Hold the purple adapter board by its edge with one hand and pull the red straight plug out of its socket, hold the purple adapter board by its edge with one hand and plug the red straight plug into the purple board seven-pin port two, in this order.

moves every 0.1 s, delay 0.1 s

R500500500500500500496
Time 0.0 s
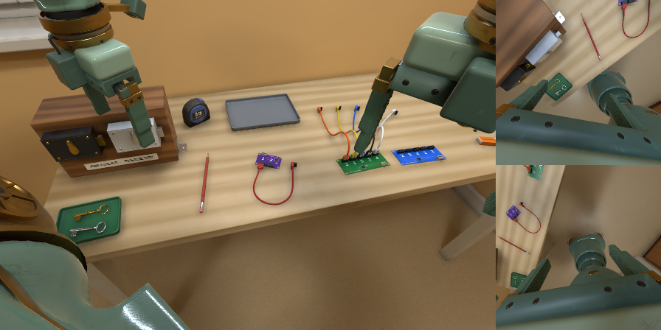C547 R542548294500600499576499435110e590500242 L451561332500600499576500435110e399481290

R497501502501499500500 L503500502500499500500e500502506
R493502506503497499488 L509500505499498500493e501506516
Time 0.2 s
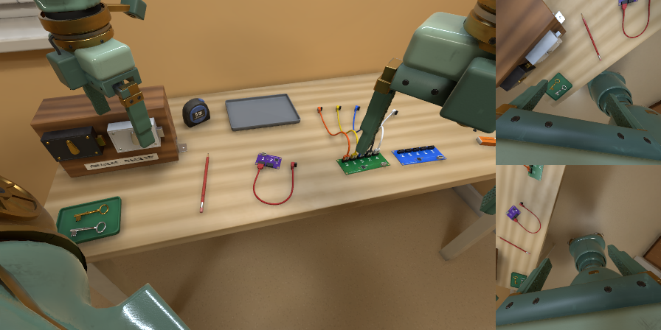C547 R542548295500600499576499435106e590500242 L451561332500600499576500435110e399481290

R485506514506494498500 L519500512498497501500e505511532
R477510522509491497487 L529501519497495502493e512515546
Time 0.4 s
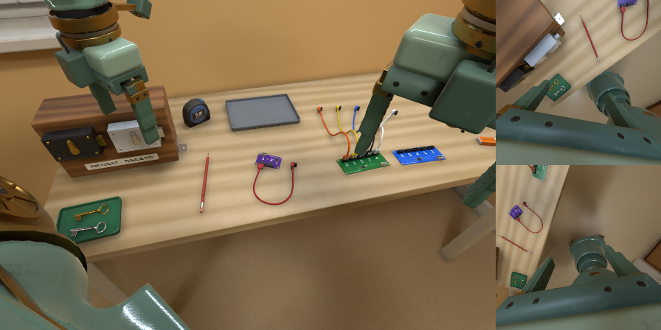C547 R540548296501600502578500437094e589500243 L453561334499600499577500437103e399482293

R472513529512489496500 L535501525496494502500e523510549
R470515531514488496488 L539502527496493501495e534503544
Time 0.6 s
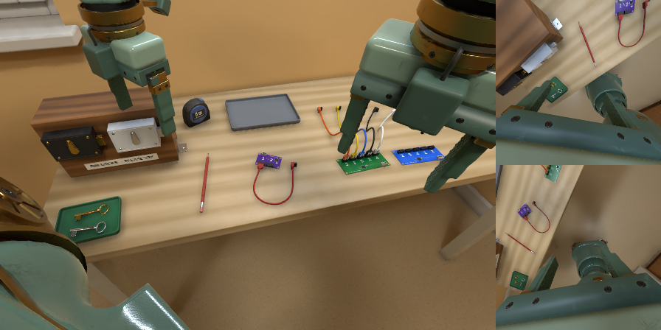C547 R535551301503600509582502443081e586501246 L460561338497600496580500440097e401484302

R470516532514487496500 L540502526497492501500e539500539
R472517532514487496487 L541503525497492501494e538507538
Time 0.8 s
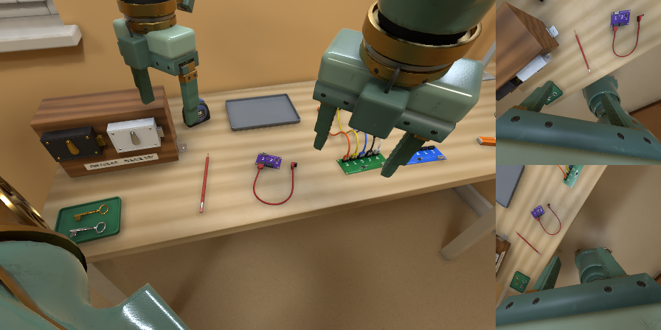C547 R528554308505598519587505451069e581502250 L468562344496600493583499444092e409485311

R473518533514487496500 L541504526497493501500e537514538
R474520534514488497488 L541506526496493501495e537519536
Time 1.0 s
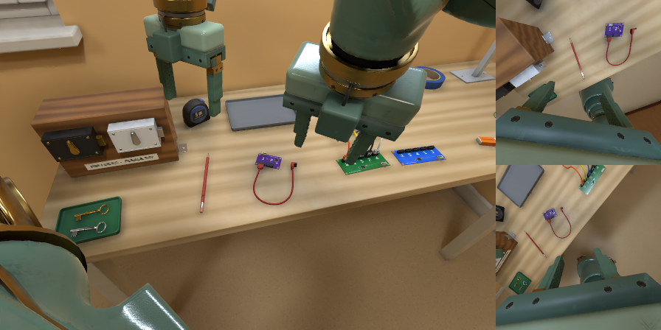C547 R523558315506596528591506460056e577504254 L477562349495599490586499449086e417486319

R476521534514488497500 L541508525496493501500e539520532
R478522534514487496484 L542510524497492501493e540523529
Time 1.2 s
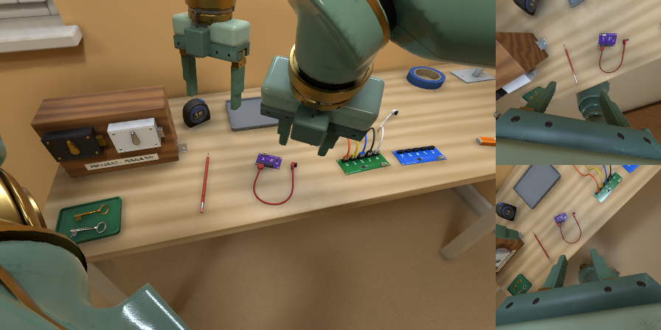C547 R518562322505593537595507469044e573507257 L485564355494599487588499453081e425489327

R481524534514487496500 L541512523497493501500e540525526
R484526535515487496500 L541515521497493501500e541529524
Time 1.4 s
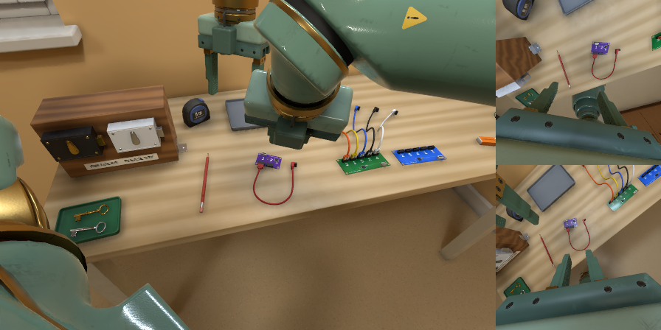C547 R513567329504589546597507478028e569511260 L494566360493598484591499458074e434494333

R488527534515487496500 L539521517497493501500e538531520
R492528533514487496500 L536528512497493501500e535536518
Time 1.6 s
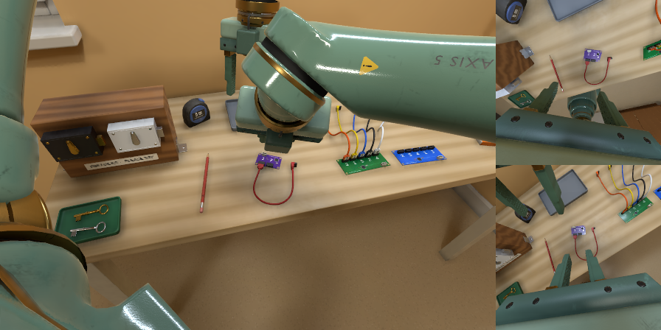C547 R510573337502583555599505488028e567516263 L502569364493598481593499463074e443499338

R496526529513489496500 L526531505497493501500e526533514
R499524524511491497500 L515531497498494501500
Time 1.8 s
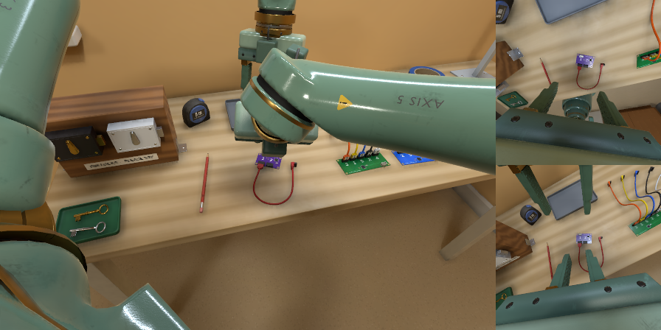C547 R508579343499578563600503498028e565522264 L509575366493597478595500467074e450506342

R500517517508493498500 L507525493499496500500
R501511510506495499500 L502516492499498500500
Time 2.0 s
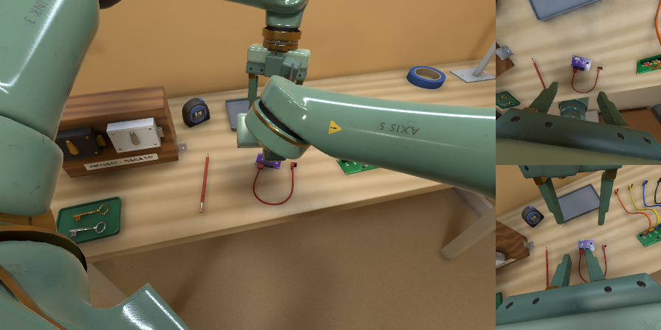C547 R508584348497574568600501504028e564527265 L511582365493597476596500471074e454512343

R502506505503497499500 L500508495
L500502498500499500500
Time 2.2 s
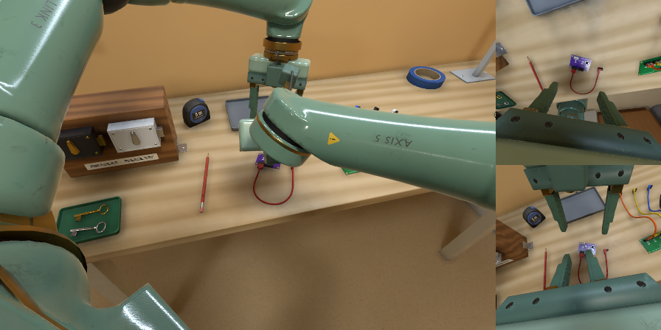C547 R509586350495571570600500507028e565530266 L512584364493596475596500472074e454513344

hold
hold
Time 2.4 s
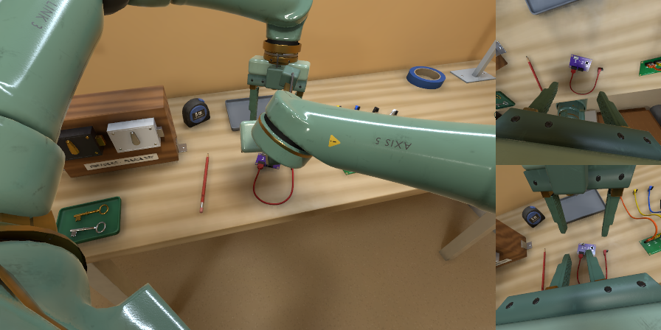C547 R509586350495571570600500507028e565530266 L512585364493597475596500473074e454514344

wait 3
L499499499
hold
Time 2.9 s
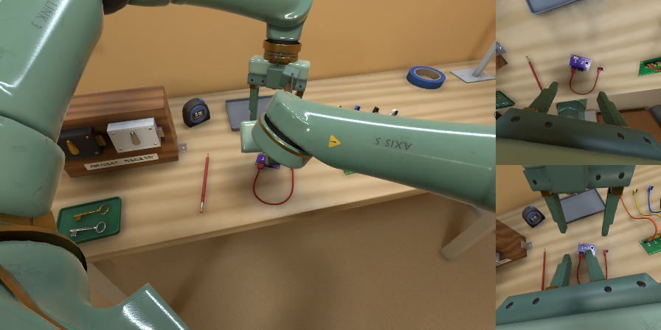C547 R509586350495571570600500507028e565530266 L512585364493597475596500473074e454514344

hold
hold
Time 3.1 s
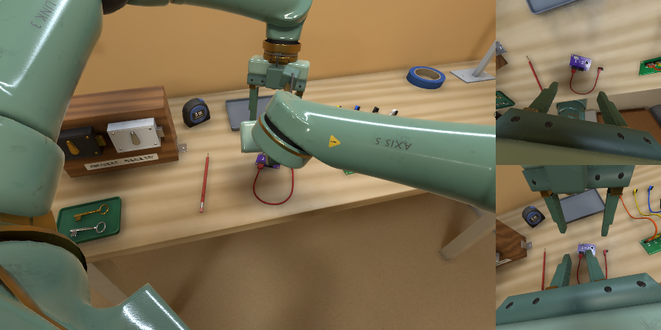C547 R509586350495571570600500507028e565530266 L512585364493597475596500473074e454513344

R500502500 L500502499
R500510500e499500503 L501510500e507498499
R500519500e499503505 L501519500e510501499
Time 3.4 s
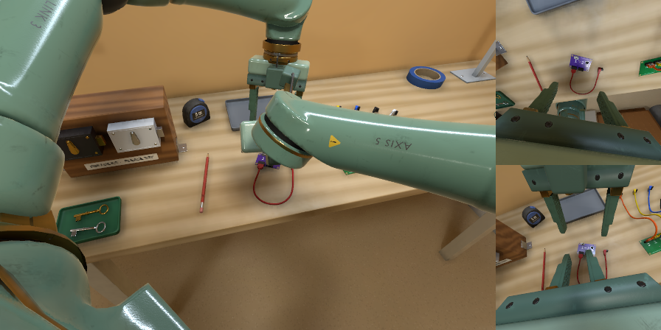C547 R509586350495571570600500507028e565530266 L512585364493597475596500473074e454514344

R500526501500500501500e499507507 L500526501e510506501
R500527501e499511507 L500528500e507511503
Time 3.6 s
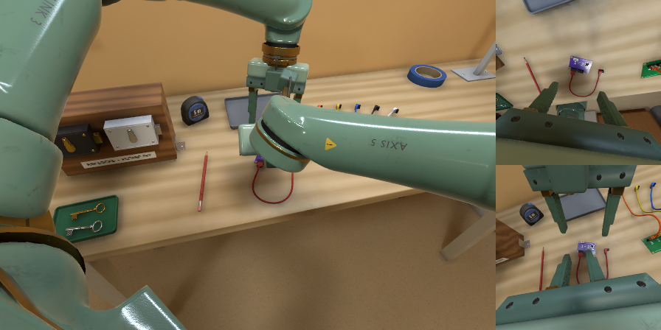C547 R508587349495571570600500507028e564528266 L511586363493596475596500473074e455510343

R499523499e500512507 L499523499e505513503
R499520499e501511506 L500519499500501500500e503513504
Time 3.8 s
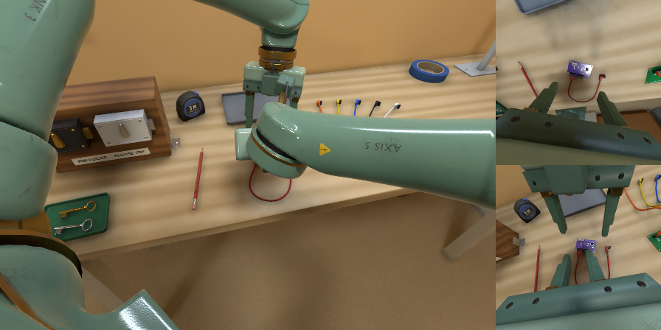C547 R506588347494571570600501507028e562525265 L509587361493596475596500473074e455508341

R499519499e501511506 L500519499e503513504
R500517499e500510506 L500518500e502512503
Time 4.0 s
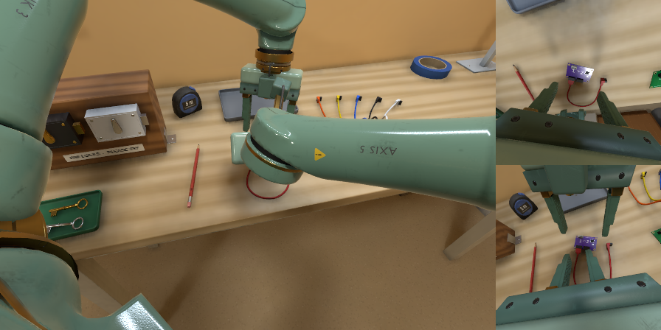C547 R505588346494571570600501507028e560523265 L508587359493596475596500473074e454506340

R499515499e500507505 L499514499e501510502
R499509498e499503504 L499508499e499507501
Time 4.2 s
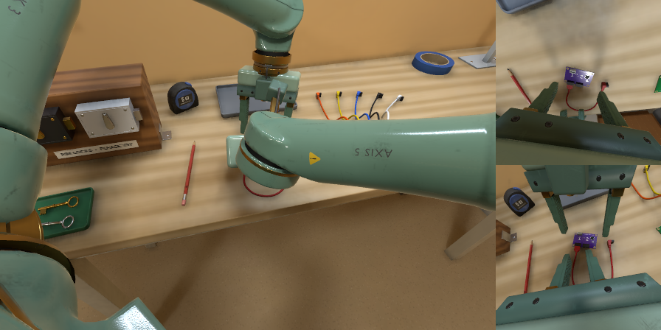C547 R503588344494571570600501507028e559521264 L506587357493596475596500472074e453504339

R499502499501500499500e498498502 L499502499e499501499
hold
